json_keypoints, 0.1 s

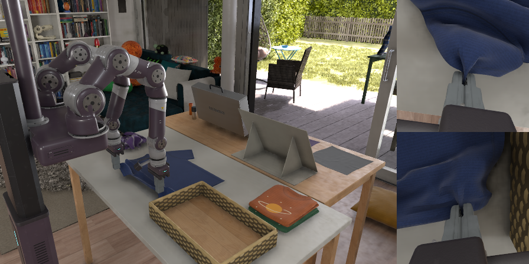R 333 -170 854, 0 0 -100, 1 -100 0, 4. L 277 129 860, -1 0 -100, 0 -100 0, 4. Base. Camera -280 -1199 1602, 58 72 -38, 78 -63 0
{"right": {"points": [332.4, -170.2, 974.1, 332.6, -158.5, 854.1, 332.8, -182.2, 854.1]}, "left": {"points": [277.8, 128.7, 979.5, 276.8, 116.8, 859.5, 276.7, 141.0, 859.5]}, "base": [0.0, 0.0, 0.000]}

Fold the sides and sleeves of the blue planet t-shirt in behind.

{"right": {"points": [318.9, -172.6, 969.3, 319.0, -162.8, 849.3, 319.2, -182.8, 849.3]}, "left": {"points": [252.2, 126.7, 972.9, 251.2, 116.8, 852.9, 251.2, 136.8, 852.9]}}
